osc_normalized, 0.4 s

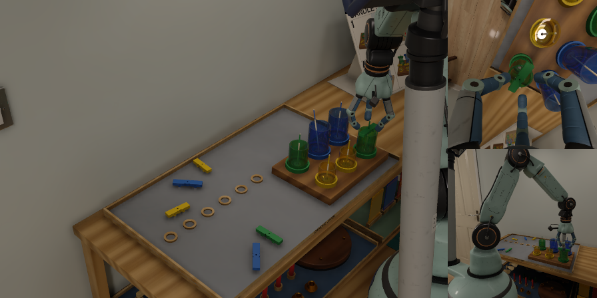R 303 -286 129, 0 -1 -100, 100 4 0, 45, tips 0 -31 147, 27 15 147, -26 15 147. Base. Camera -315 882 948, 57 -58 -58, -72 -70 -1

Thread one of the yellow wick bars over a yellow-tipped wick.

[0.090, 0.226, 0.423, -0.001, -0.005, -0.013, 0.35, 0.000, 0.000, 0.000, 0.000, 0.000, 0.000, 0.000, 0.000, 0.000, 0.000, 0.000, 0.000]
